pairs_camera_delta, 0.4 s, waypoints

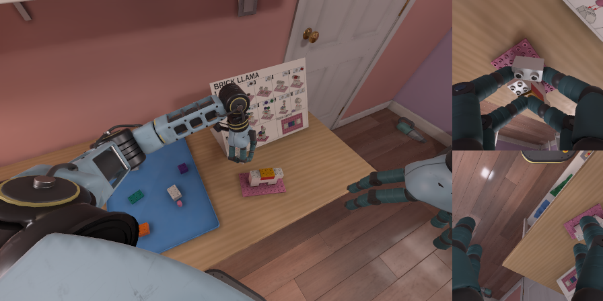R 288 106 326, 0 62 79, -88 -37 30, 112, tips 19 -66 131, 19 66 131, -19 66 131, -19 -66 131. L 63 21 646, 20 69 70, 48 -69 54, 25, tips 18 20 129, 19 -21 130, -19 -5 125, -19 5 125. Base. Camera 643, 0 -62 -79

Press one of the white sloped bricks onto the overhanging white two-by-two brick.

R: position x=+0 y=+0 z=+0 rotation rx=+0.1 ry=+0.0 rz=+0.0 index index_x=+0 index_y=+0 index_z=+0 middle middle_x=+0 middle_y=+0 middle_z=+0 | L: position x=+120 y=+14 z=-21 rotation rx=-10.8 ry=-16.7 rz=-28.9 grip=-15 thumb thumb_x=+0 thumb_y=-25 thumb_z=-11 index index_x=+0 index_y=+37 index_z=-21 middle middle_x=+0 middle_y=+20 middle_z=-13 ring ring_x=+0 ring_y=-20 ring_z=-13 | base forward=+0 left=+0 turn_left=+0.0
